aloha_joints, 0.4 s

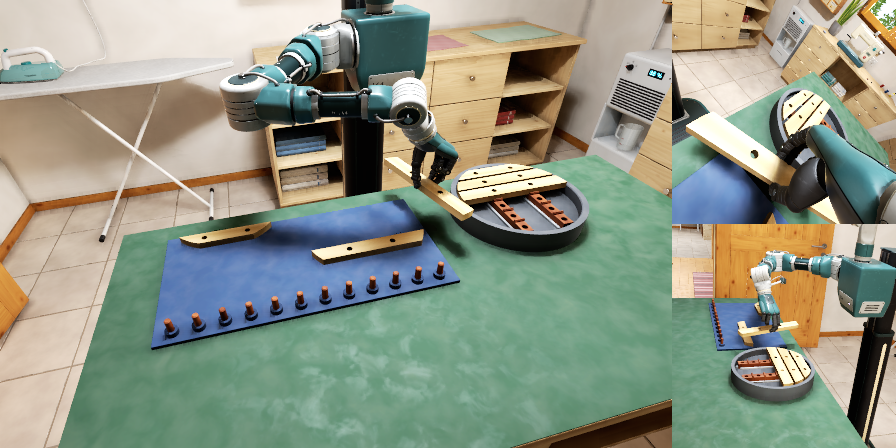R joints 85 41 -87 110 106 -67 -40, 426 -9 113, 2 -10 -99, -26 96 -10, 31, tips 15 22 124, 24 68 126, 6 68 125, -10 42 56, -22 42 51. Torso joints 655. Base. Camera 1127 -379 586, -78 17 -61, 24 97 -4
[1.491, 0.719, -1.521, 1.928, 1.853, -1.164, -0.699, 0.32, 0.015, 0.022, 0.124, 0.024, 0.068, 0.126, 0.006, 0.068, 0.125, -0.010, 0.042, 0.056, -0.022, 0.042, 0.051, 0.655, 0.000, 0.000, 0.000]

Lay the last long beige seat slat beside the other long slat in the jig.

[1.556, 0.569, -1.594, 1.945, 1.528, -1.050, 0.040, 0.17, 0.017, 0.040, 0.121, 0.023, 0.059, 0.123, 0.006, 0.060, 0.123, -0.011, 0.042, 0.056, -0.021, 0.041, 0.051, 0.655, 0.000, 0.000, 0.000]
